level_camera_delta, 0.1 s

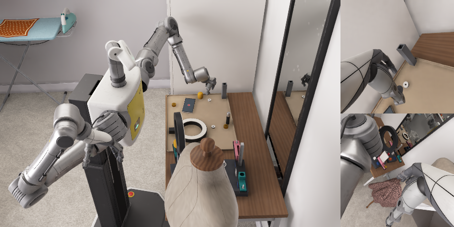R -280 944 846, -8 97 -21, 88 17 45, 104, tips 9 -10 133, 25 112 135, 7 113 135, -11 113 131. L 213 1411 1838, 1 100 2, -50 2 -87, 23, tips 15 -23 122, 17 -78 123, 7 -47 80, -11 -43 71. Base. Camera 1515, -2 65 76, 100 4 0

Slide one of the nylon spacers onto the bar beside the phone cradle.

R500500500t500500500i500500500m500500500r500500500 L488530527500499499499t500500500i500500501m500500500r500500500 B500500500
